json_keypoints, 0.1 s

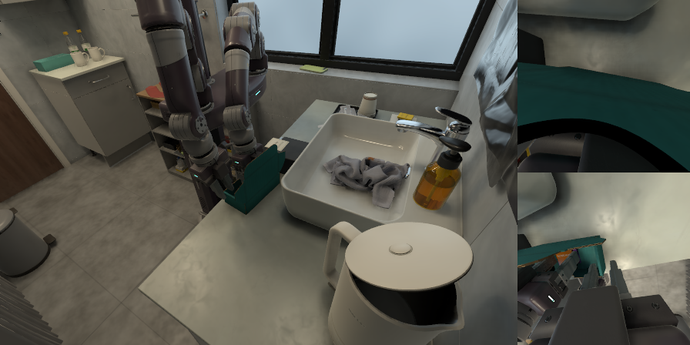R 304 -381 88, 13 16 -98, -13 -98 -18, 24. L 333 -263 30, 21 -3 -98, -15 -99 0, 61. Base. Camera 667 -736 559, -43 63 -64, 86 51 -7
{"right": {"points": [288.6, -400.0, 205.7, 306.8, -359.4, 92.1, 301.0, -402.3, 84.4]}, "left": {"points": [307.2, -259.2, 147.0, 327.0, -303.4, 30.0, 338.8, -223.3, 29.7]}, "base": [0.0, 0.0, 0.000]}

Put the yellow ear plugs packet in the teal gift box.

{"right": {"points": [288.8, -399.9, 205.7, 306.9, -359.3, 92.1, 301.1, -402.3, 84.4]}, "left": {"points": [303.7, -254.6, 171.9, 323.5, -298.9, 54.9, 335.2, -218.8, 54.6]}, "base": [0.0, -0.2, 0.000]}
